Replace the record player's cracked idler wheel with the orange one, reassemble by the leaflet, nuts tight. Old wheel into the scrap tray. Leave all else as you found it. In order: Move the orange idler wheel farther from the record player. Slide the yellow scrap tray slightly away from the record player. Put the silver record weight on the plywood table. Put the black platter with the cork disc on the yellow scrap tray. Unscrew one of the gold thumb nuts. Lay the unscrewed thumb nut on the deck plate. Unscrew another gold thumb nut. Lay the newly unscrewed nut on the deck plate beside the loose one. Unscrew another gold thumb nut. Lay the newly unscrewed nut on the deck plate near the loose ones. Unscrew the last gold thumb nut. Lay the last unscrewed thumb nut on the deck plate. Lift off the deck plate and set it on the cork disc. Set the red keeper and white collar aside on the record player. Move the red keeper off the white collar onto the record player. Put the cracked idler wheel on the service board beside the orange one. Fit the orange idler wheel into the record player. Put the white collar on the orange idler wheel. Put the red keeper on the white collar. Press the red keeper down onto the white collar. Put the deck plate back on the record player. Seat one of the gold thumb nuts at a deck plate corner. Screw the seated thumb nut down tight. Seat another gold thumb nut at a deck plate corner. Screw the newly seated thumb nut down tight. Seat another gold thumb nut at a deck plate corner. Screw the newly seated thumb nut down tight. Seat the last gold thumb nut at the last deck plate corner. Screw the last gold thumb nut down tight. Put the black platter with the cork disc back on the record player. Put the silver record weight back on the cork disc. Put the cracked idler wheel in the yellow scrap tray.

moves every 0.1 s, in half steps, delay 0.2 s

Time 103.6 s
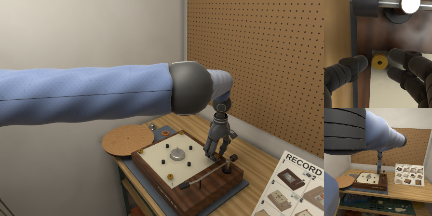C528 R557670450500600500418500443030t500473677i515525678m485526678e509547360

hold
R497498493
R496496466
R492496448
R463496494
R441498559
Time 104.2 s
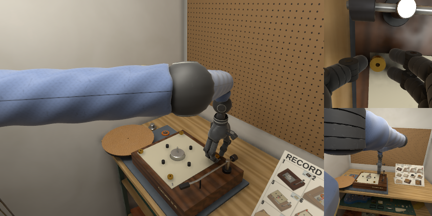C528 R557670447500600500418500443030t500473677i515525678m485526678e509547357

R470500586
R527508557t500503500
R568502486e497500529
R567498422
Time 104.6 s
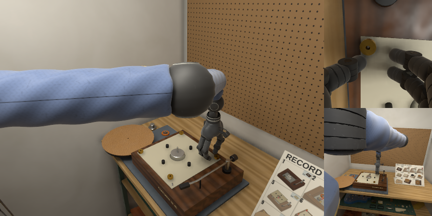C528 R550669454501600500418501443031t500472677i515526678m485526678e509547360

R522496414i500493499
R467500449m500493499
R428500521
R424498572m500499500
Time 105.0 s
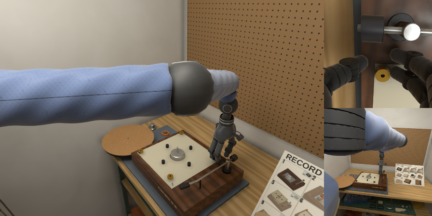C528 R561669444500600500418500443032t500473677i515527678m485528679e509546356

R470500583
R530508552t500504499
R569500484e495496525
R566498424t500500499
